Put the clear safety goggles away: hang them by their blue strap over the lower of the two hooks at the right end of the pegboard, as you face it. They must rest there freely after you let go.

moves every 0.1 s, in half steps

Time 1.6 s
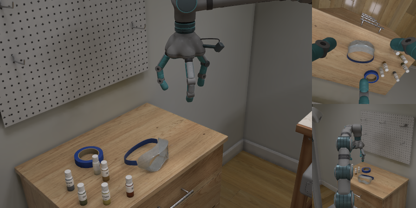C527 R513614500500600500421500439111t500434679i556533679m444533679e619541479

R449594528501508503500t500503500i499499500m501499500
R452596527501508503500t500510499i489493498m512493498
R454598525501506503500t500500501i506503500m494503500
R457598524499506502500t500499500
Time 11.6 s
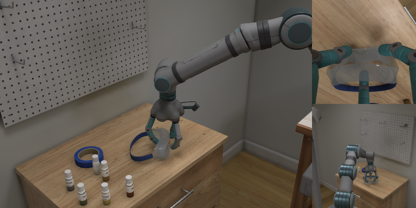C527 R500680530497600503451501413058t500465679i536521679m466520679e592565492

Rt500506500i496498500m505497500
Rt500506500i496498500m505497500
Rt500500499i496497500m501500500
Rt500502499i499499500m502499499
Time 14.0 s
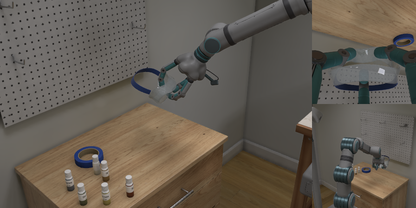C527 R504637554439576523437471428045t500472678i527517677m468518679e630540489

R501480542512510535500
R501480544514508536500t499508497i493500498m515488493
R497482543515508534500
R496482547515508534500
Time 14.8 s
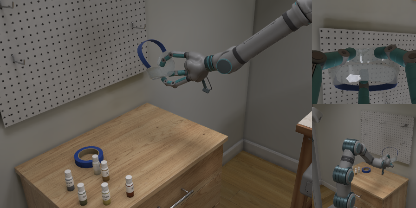C527 R501628575416530545446455428045t500472678i527517677m468518679e630542492

R486486539517516533500
R486488538518516531500e447524521
R482486536518518531500
R482486536516520528500t499508497i494501498m515488492
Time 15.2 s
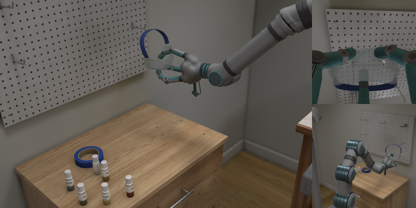C527 R497624584418505557448452429045t500472678i527517677m468518679e620548496

R482486536517520526500
R482484536516518522500
R484486531512516516500
R485484527508512513500
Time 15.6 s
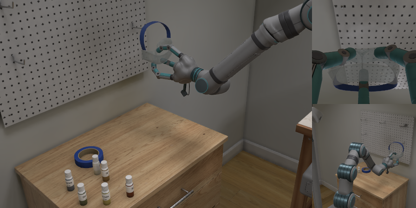C527 R494620591427487567446451431045t500472678i527517677m468518679e610555500

R488488519506508508500
R491492514503504505500
R494494506501502503500
hold
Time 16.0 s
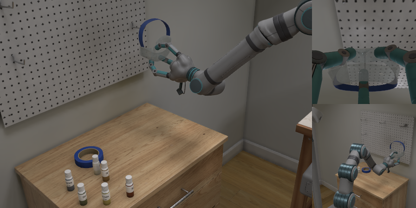C527 R492618594429483569446451432045t500472678i527517677m468518679e607558501

hold
hold
R497500503
R493500508
R486502517
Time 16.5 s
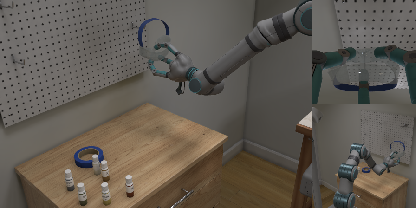C527 R492618595429483569446451432045t500472678i527517677m468518679e606559501

R478502523
R473504525499502502500t499508497i494502499m516488492
R470504528499502504500
R468510530499500504500
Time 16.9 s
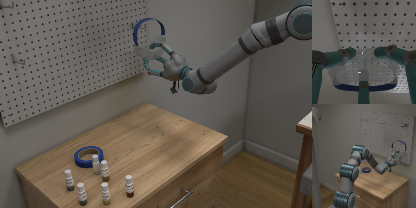C527 R486619600430482569446450433045t500472678i528517678m468518679e601563504

R468510528497500503500
R472516523496500505500
R476520516498500506500
R485530508499500504500
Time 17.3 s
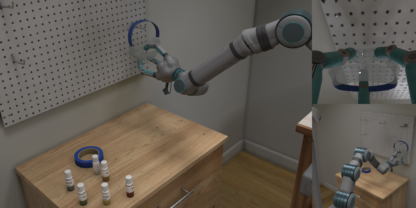C527 R479623606431481570448446434045t500472678i527517678m468518679e596570508

R492526504
R497522501
R500516500
R501512498
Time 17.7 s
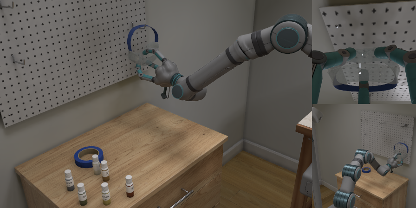C527 R478628606431480570448446434045t500472678i527517678m468518679e594574509

R501506498
R501504498
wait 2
Rt499505498i496500499m513491495
R503504499t500502499i499500499m504497498
R505504497t500499500i501501500m499500500
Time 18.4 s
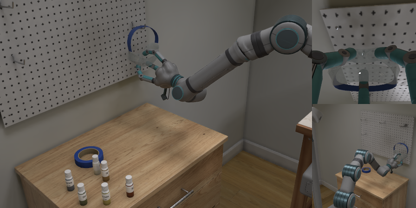C527 R478629606431480570448446434046t500473678i527518678m467519679e593574509

R506504495t500496500i503502500m498501500
R504502495t500494500i505503500m497502499
R506502494t500480501i515508501m488507499
R512502489499500502500t500470501i525513501m475515498
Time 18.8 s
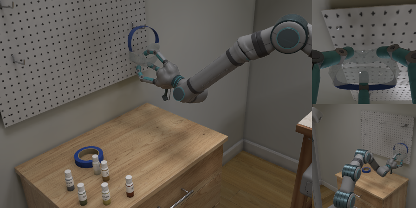C527 R480629605431480570448446434059t500465678i532521678m462522679e594574508

R516504484t500473500i521510501m475515498
R522504477m489507499
R528502471m501500500
R534502465
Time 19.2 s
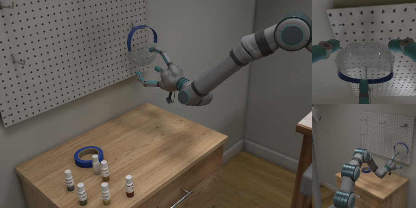C527 R484630600431480570449445434107t500438679i553531679m442534678e596571506

R538500459500500500500i501500500
R541500456
R543496457m501499500
R537494461
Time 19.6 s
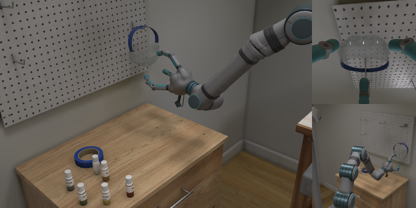C527 R494630590431481570449445434105t500438678i553531679m445532679e601564501

R529492469
R519494481
R512496489
hold
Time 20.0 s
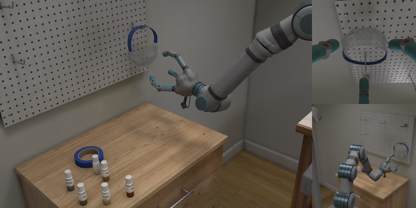C527 R498629585431480570449445434105t500438678i553531679m446531679e604561499

hold
hold
hold
hold
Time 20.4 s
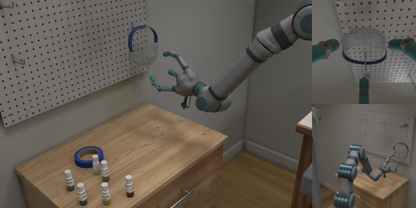C527 R499629585431480570449445434105t500438678i553531679m446531679e604561499

hold
hold
hold
hold
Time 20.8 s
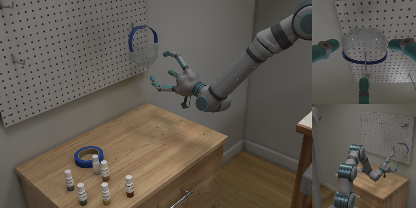C527 R498629585431480570449445434105t500438678i553531679m446531679e604561499

hold
hold
hold
hold
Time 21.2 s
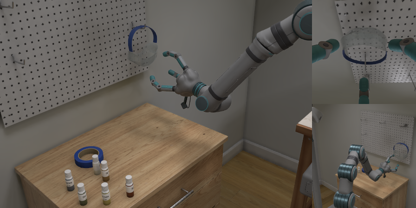C527 R498629585431480570449445434105t500438678i553531679m446531679e604561499

hold
hold
hold
hold
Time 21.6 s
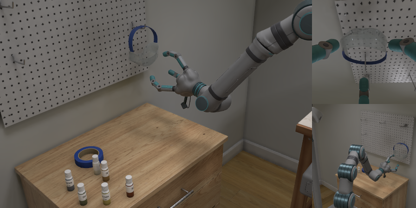C527 R498629585431480570449445434105t500438678i553531679m446531679e604561499

done
